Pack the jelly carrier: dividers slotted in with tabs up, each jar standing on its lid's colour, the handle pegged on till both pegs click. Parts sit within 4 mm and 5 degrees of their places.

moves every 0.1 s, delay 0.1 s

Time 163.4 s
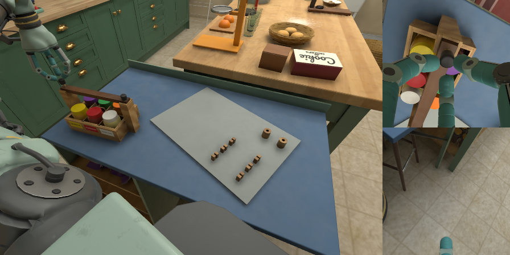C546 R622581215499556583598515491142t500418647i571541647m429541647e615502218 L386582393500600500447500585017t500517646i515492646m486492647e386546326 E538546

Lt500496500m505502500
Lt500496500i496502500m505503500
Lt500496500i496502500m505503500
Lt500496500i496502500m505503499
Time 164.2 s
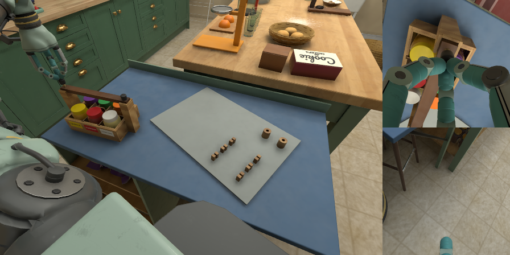C546 R622581215499556583598515491142t500418647i571541647m429541647e615502218 L386582393500600500447500585000t500508647i508496648m494496648e386546326 E538546

L500505498t500495498i494504497m507504496
L500510498i493504496
L500513499
L501515499t500493497i491505495m510506495
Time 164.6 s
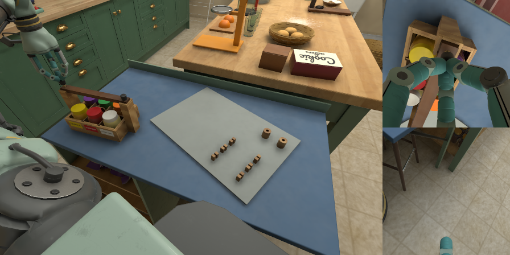C546 R622581215499556583598515491142t500418647i571541647m429541647e614502218 L386584393501600500447500585000t500508647i507496647m494497647e385545325 E538546

L500518499
L500520500
L500516501
hold
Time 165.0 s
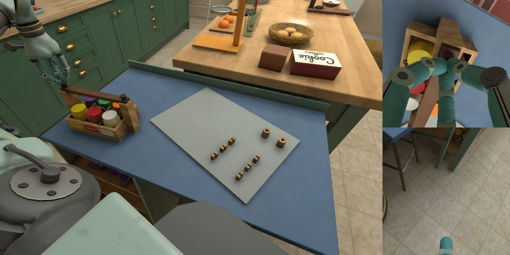C546 R622581215499556583598515491142t500418647i571541647m429541647e614502218 L385587393500600502447499585000t500508647i507497647m495497647e383545324 E538546

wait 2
L500515501
L500516501
L500517501
hold
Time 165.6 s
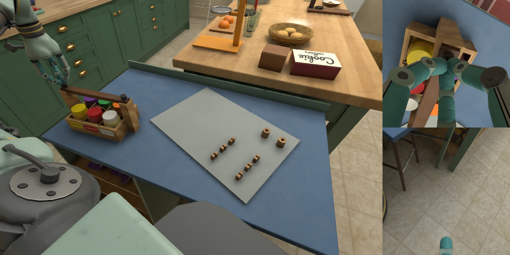C546 R622581215499556583598515491142t500418647i571541647m429541647e614502219 L385587393500600502447498585000t500509648i507497647m495498647e383545324 E538546

hold
hold
L500509501t500494497i493503496m508504496
L500502501t500501498i500499498m500499498
L500500501t500509499i508494499m491494499
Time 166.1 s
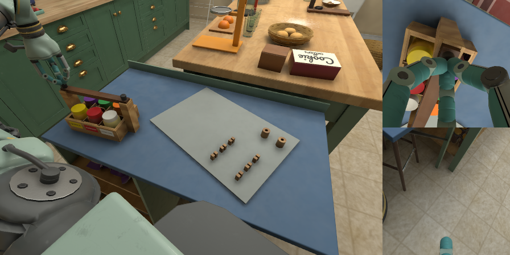C546 R622581215499556583598515491142t500418647i571541647m429541647e614502219 L385587393500600501447499585000t500509647i507497647m495498647e383545325 E538546

L500498501t500511500i511492500m488492500
Lm488493501
Lt500505500
L501500497
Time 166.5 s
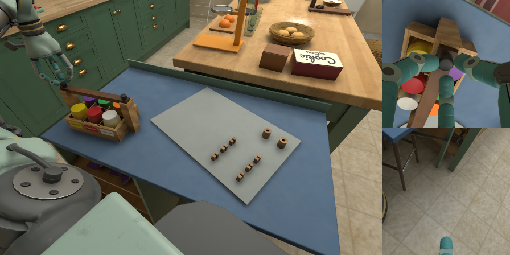C546 R622580215499557582598515491142t500418647i571541647m429541647e615502217 L386587393501600500447501585022t500519647i516491646m484491646e385545324 E538546

L500503498
L500506498
L500507498
L500507498
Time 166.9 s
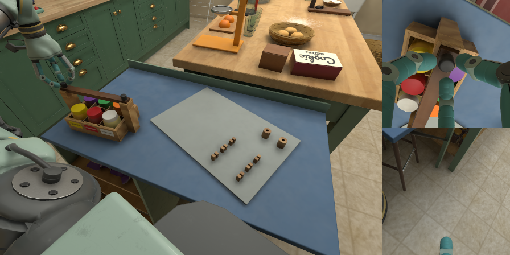C546 R622580215499556583598515491142t500418647i571541647m429541647e615502218 L386588393500600500447500585025t500520646i518490647m482490647e384545324 E538546

L500506498
hold
hold
hold
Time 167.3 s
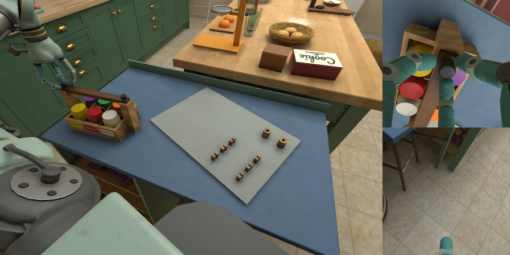C546 R622580215499556583598515491142t500418647i571541647m429541647e615502218 L386590393500600500447500585025t500520646i518490647m482490647e384545324 E538546

hold
Lt500495500i496503500m505503500
hold
Li495503500
Lt500501500i495503500m505503500
Lt500501500i497501500m501500500
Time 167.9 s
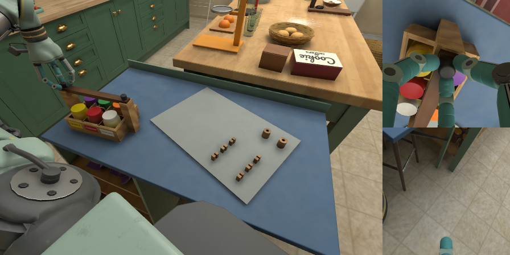C546 R622580215499556583598515491142t500418647i571541647m429541647e615502218 L386590393500600500447500585017t500517647i515492647m486492647e384545324 E538546

Lt500498499i498501499m502501499
L500498499
L501495499
L501494499
hold
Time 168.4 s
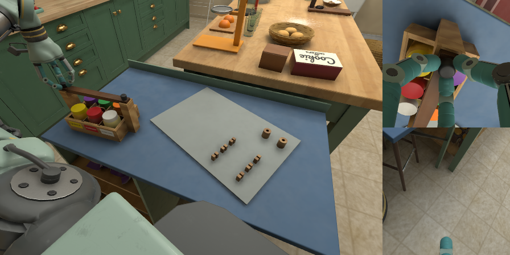C546 R622580215499556583598515491142t500418647i571541647m429541647e615502218 L386590393501600500447501585017t500517647i514492647m487492647e384545324 E538546

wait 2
L500498498
hold
Lt500499500i499500500m501500500
L500498498t500501500i501500500m500500501
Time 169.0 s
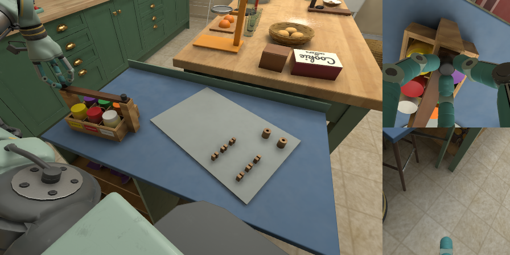C546 R622581215499556583598515491142t500418647i571541647m429541647e615502218 L386589393501600500447501585017t500517647i515492648m487492647e384545324 E538546

L500497498t500502500i501499500m499499500
L500495498t500503500i503499500m497499500
L500489498t500504500i504498500m496498499
L500480498t500509500i508495500m491495500
L501469497501500501500t500516500i514492500m485491500
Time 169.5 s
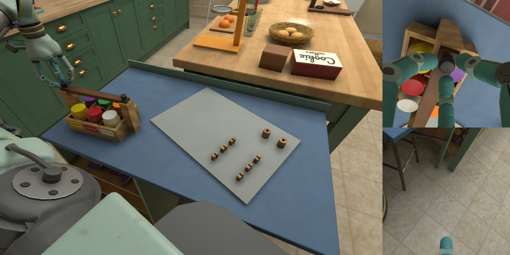C546 R622580215499556583598515491142t500418647i571541647m429541647e615502218 L386586393500600500447500585026t500522647i519490647m483490647e385545325 E538546

Re499501502 L501460496502500501500t500522500i519489499m479488500e504489503
L502454494504500502500t500521500i519489499m480488500e501477496
L504455492506500504500e497472490
L507456489509500505500e492476484
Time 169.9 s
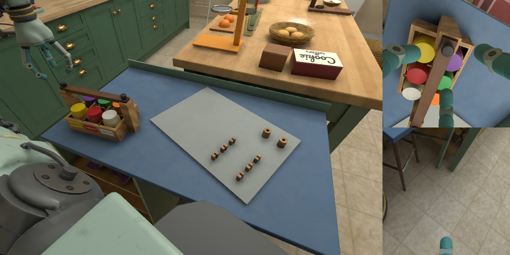C546 R622580215499557582598515491142t500418647i571541647m429541647e614501217 L386575392499600502447498585070t500544647i537479647m463479647e385542325 E538546

L508466487511500506500i503498500e487484478
L507470486512500506500e486487476
L507470485512500507500e487485475
L511465479517500510500e483484464
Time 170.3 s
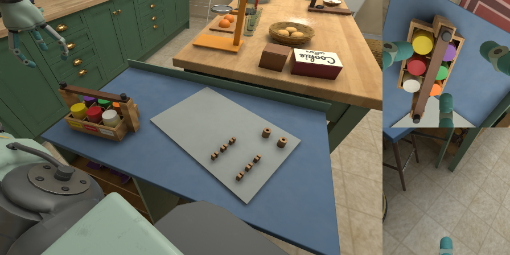C546 R622580215499556583598515491142t500418647i571541647m429541647e614501218 L388562389491599515448483583079t500548647i541476647m459476647e382535318 E538546

L514460473523500512500e480483455
L515463472523500512500
L512472477518500509500
L507484487510500505500
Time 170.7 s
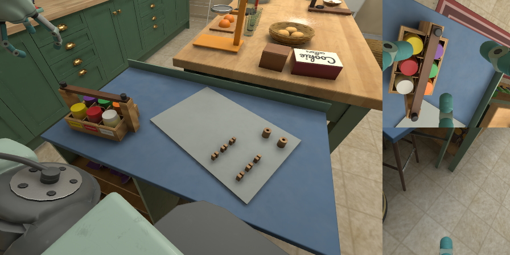C546 R622580215499556583598515491142t500418647i571541647m429541647e614501218 L392549381478589540452454575080t500548647i541476647m459476647e374529303 E538546

L503493495
hold
hold
hold
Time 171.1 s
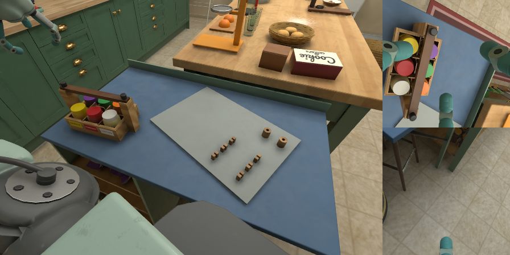C546 R622580215499557582598515491142t500418647i571541647m429541647e614501218 L393548380476587544453450573080t500548647i541476647m459476647e374529301 E538546

hold
hold
hold
hold
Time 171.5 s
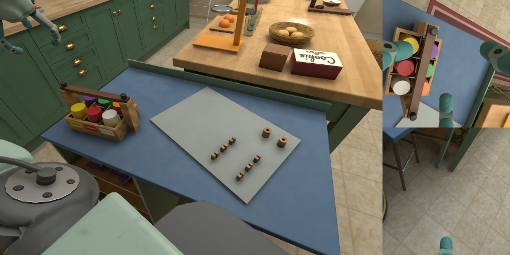C546 R622580215499556583598515491142t500418647i571541647m429541647e614501218 L393547380476587544453450573080t500548647i541476647m459476647e374529301 E538546

hold
hold
hold
hold
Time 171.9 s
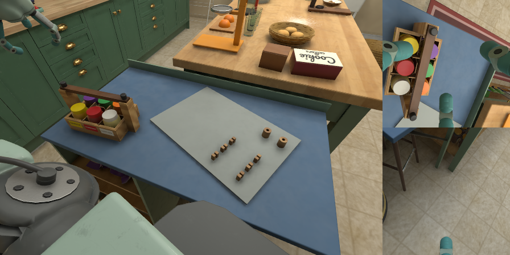C546 R622580215499556583598515491142t500418647i571541647m429541647e614501218 L393547380476587544453451573080t500548647i541476647m459476647e374529301 E538546

hold
hold
hold
hold
